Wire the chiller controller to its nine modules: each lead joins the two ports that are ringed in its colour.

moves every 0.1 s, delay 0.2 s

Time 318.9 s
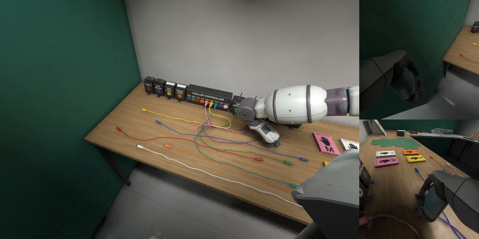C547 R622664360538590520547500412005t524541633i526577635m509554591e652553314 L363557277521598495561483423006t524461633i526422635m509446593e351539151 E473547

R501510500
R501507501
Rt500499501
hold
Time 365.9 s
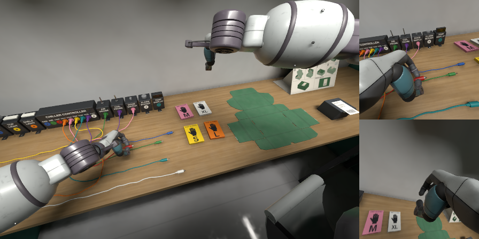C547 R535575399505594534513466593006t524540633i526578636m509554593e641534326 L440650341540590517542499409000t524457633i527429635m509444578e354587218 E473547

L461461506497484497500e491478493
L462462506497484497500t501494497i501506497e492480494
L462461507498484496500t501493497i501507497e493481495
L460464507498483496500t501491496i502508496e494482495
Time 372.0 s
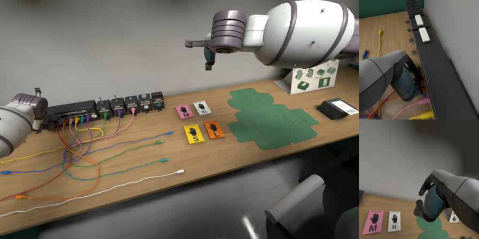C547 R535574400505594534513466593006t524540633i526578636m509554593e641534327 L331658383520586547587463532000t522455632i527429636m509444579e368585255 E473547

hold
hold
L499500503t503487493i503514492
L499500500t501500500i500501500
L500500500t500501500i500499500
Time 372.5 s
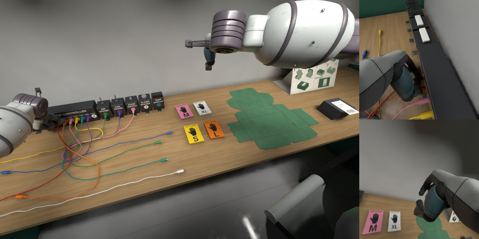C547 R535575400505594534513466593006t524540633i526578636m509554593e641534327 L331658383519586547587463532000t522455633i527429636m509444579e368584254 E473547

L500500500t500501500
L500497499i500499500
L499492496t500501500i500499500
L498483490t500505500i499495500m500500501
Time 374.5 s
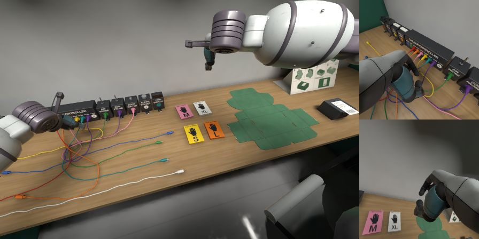C547 R535575400505594534513466593006t524540633i526578636m509554593e641534326 L385640362536586537591476466006t524461633i526423636m509446593e353580223 E473547

L549500495503519503500e502503502
L549499496503519503500e502503504
L549501496503519503500e503503506
L548500496503519503500e503503508
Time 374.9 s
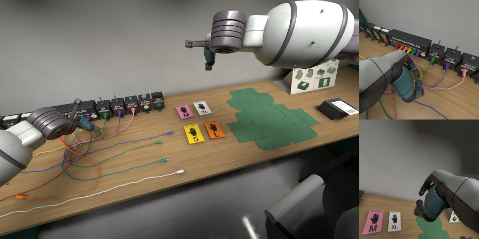C547 R535575400505594534513466593006t524540633i526578636m509554593e641534326 L405639360540587530580483442006t524461633i526423636m509446593e354581224 E473547

L548499496503519503500e504502509
L549501495502519503500e505503511
L549499496503519503500e505502513
L549500495503519503500e506502515
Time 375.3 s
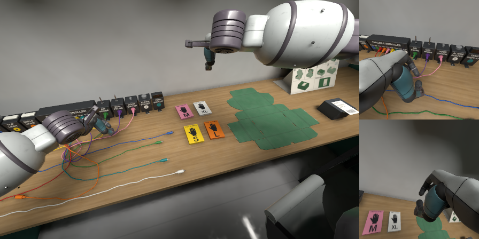C547 R535575399505594534513466593006t524540633i526578636m509554593e641534326 L425640358543588522562489422006t524461633i526423636m509446593e356582229 E473547

L549501495503519503500e507502517
L548501496503519503500e508502519
L549507496502519503500e510504521
L544516497502516503500e512509519
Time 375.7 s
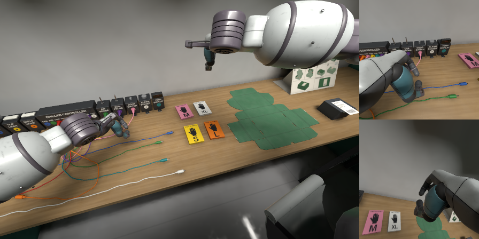C547 R535575400505594534513466593006t524540633i526578636m509554593e641534326 L445640356543589514540496408006t524461633i526423636m509446593e358583236 E473547

L537523499502512502500e514513516
L525534499501507501500e513519509
L514537500e511521504
L507533500e509519500
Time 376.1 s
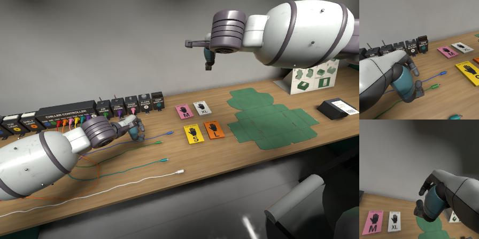C547 R535575400505594534513466593006t524540633i526578636m509554593e641534326 L462647354541591508520499402006t524461633i526423636m509446593e363588243 E473547

L504524501
L502512501501500500500
hold
hold
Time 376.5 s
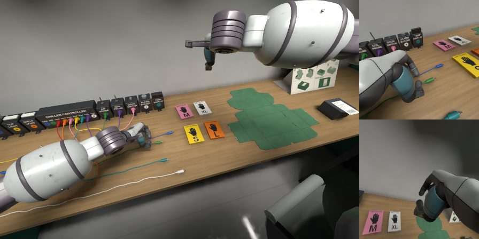C547 R535575400505594534513466593006t524540633i526578636m509554593e641534326 L466659355542591508519500402006t524461633i526423636m509446593e367594243 E473547

hold
L504502500500499500500
L508504501500498500500
L514507502500496500500
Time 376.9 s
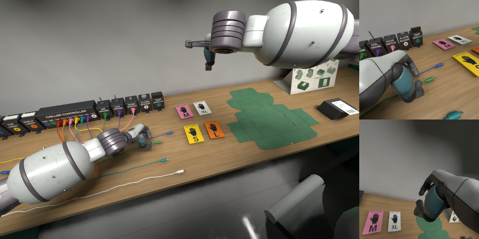C547 R535575400505594534513466593006t524540633i526578636m509554593e641534326 L466659355541591508519500402006t524461633i526423636m509446593e367595243 E473547

L517508504500495500500
L518510503500495500500
L514511502500496500500e512512507
L508512501
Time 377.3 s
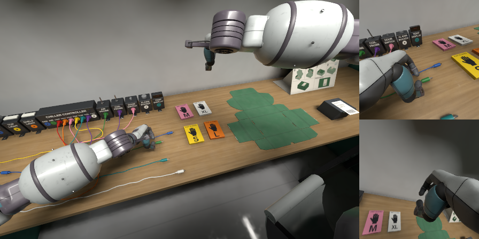C547 R535575400505594534513466593006t524540633i526578636m509554593e641534326 L472662356541591510524500403006t524461633i526423636m509446593e372601245 E473547

L503511501
L500508500
L500505500
L500503500
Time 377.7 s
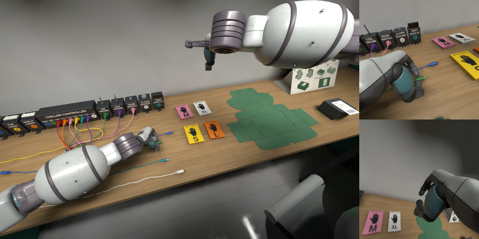C547 R535575400505594534513466593006t524540633i526578636m509554593e641534326 L474667356541591511527500404006t524461633i526423636m509446593e374604246 E473547

Lt500500501
hold
hold
Lt500498501i500504500
Lt500496501i501505500
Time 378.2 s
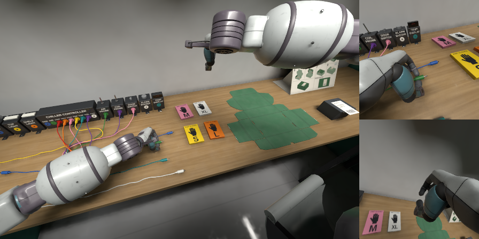C547 R535575400505594534513466593006t524540633i526578636m509554593e641534327 L474667356541591511526500404006t524460633i526423635m509446593e374604246 E473547

Li501505500
Li501505500
Lt499500500i500502499
Lt500496498i501505497m500500497
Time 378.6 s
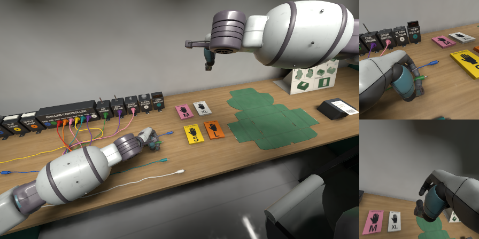C547 R535575400505594534513466593006t524540633i526578636m509554593e641534327 L474667356541591511526500404001t525458633i527427636m509446593e374604246 E473547

Lt500492496i501508495m500501496
Lt501490496i502509495
Lt501490496i502510495m500500496
Lm500500496
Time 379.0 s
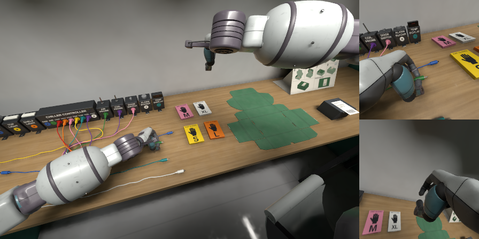C547 R535575400505594534513466593006t524540633i526578636m509554593e641534327 L474668356541591511527500404000t525457632i527429635m509446590e375604246 E473547

Lm500500496
Lm500500496
Li501509496m500500496
hold
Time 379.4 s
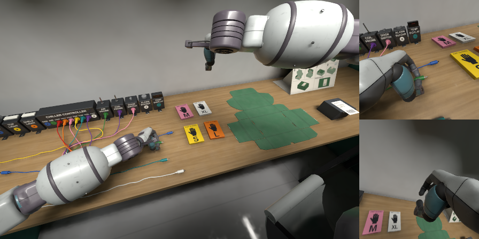C547 R535575400505594534513466593006t524540633i526578636m509554593e641534327 L474668356541591511527500404000t525457632i528430635m509446585e375604246 E473547

L500499500m500500496
L500495500
L500487500t501492497i502508496m500499497
L500480500t501495499i501505498m500498498
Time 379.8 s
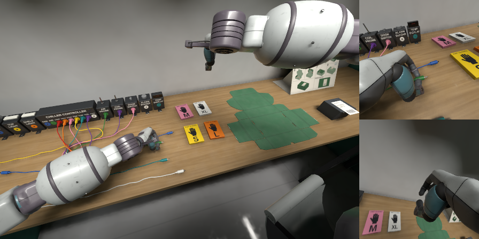C547 R535575400505594534513466593006t524540633i526578636m509554593e641534326 L474667356541591511527500404000t525457632i527430635m509446580e374604246 E473547

L500475500t500496499i500504498e494487505
L500472500e494485506
L500476500e495487505
Lt501496498
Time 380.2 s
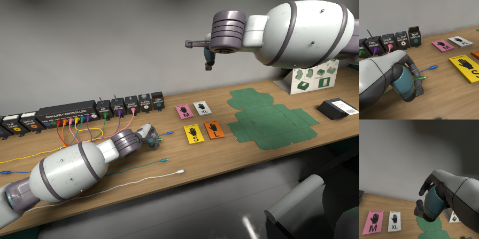C547 R535575400505594534513466593006t524540633i526578636m509554593e641534326 L475657356541591511527500404000t524457633i527429635m509444578e372600247 E473547

L500498500
hold
hold
hold
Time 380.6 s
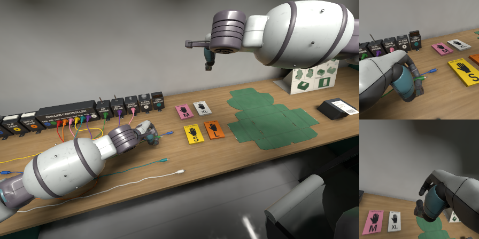C547 R535575400505594534513466593006t524540633i526578636m509554593e641534326 L474654356541591511527500404000t524457633i527429635m509444578e372598248 E473547

L492493500500497500500
L482484500499494499500
L469473499498490498500
L462467499498488497500e482481485
L457463499498487497500e480478484
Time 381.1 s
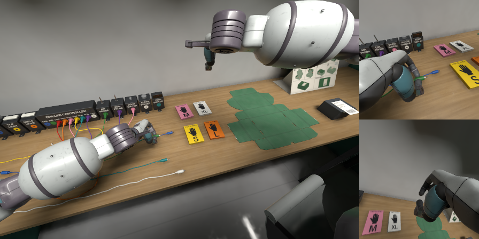C547 R535575399505594534513466593006t524540633i526578636m509554593e641534326 L470650356541590513532499405000t524457633i527429635m509444578e369596245 E473547

L457463500498487497500t501495498e481478484
L458464499498486497500e483480485
L458463500498486497500t501494498i501506497
L458464499497487497500t501493497
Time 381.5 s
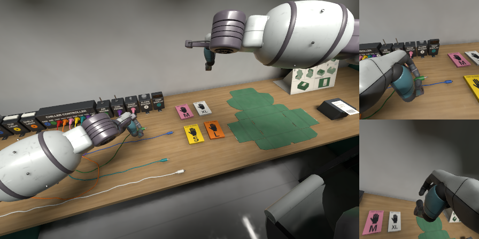C547 R535575400505594534513466593006t524540633i526578636m509554593e641534326 L453635356542589518549495413000t524457633i527429635m509444578e361587238 E473547

L457463500497487497500t501492497i501508496
L456465500498486497500t502491496i502509495e488479487
L454468500498485497500t502490496i502510495e488479486
L451472500498485497500t501492497i501508496e489481485
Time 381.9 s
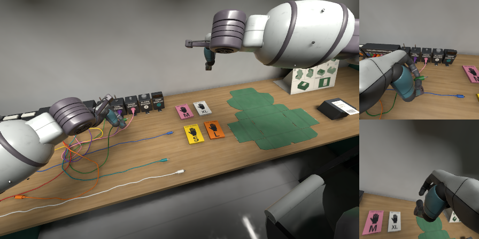C547 R535575399505594534513466593006t524540633i526578636m509554593e641534326 L435620356542587524564489424000t524457633i527429635m509444578e356579232 E473547

L450476499498485497500t501495498i501505498e490485484
L448482499498485497500t501496498i501504498e491487483
L446487499498485497500e493490483
L444494500499485497500e494493483
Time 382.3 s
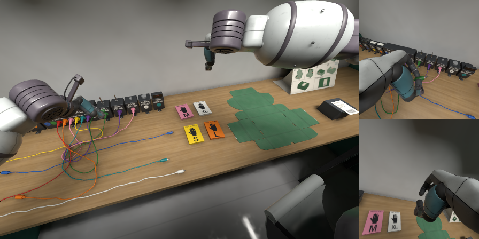C547 R535575399505594534513466593006t524540633i526578636m509554593e641534326 L415609356541586531578484440000t525457633i527429636m509444578e351572225 E473547

L445501500499485497500e494496483
L446510499499486497500e496500484
L446515500500486498500e497502485
L448521500500487498500e498504486
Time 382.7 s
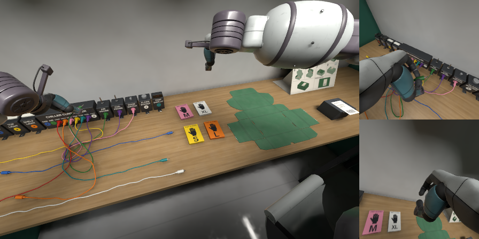C547 R535575399505594534513466593006t524540633i526578636m509554593e641534326 L392607356538585537588479458000t525457633i527429636m509444578e349571218 E473547

L451527499500487498500e499507488
L453530499501488498500t501494498i501506497e500508489
L455533499501489498500t501493497i501507496e501510491
L456535500501490498500t501492497i501508496e502510493
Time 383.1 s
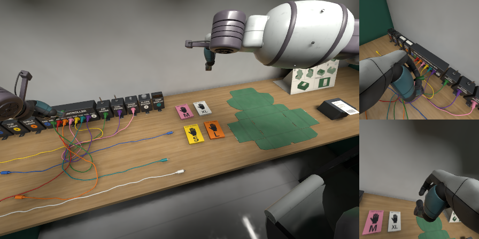C547 R535575399505594534513466593006t524540633i526578636m509554593e641534326 L368618356533583545594475477000t525457633i527429636m509444578e349573213 E473547

L457535500501490498500t501491496i501509495e502510495
L457535499501489498500t501490496i502510495
L457536499501489498500
L457535501501489499500t502489496i502511495
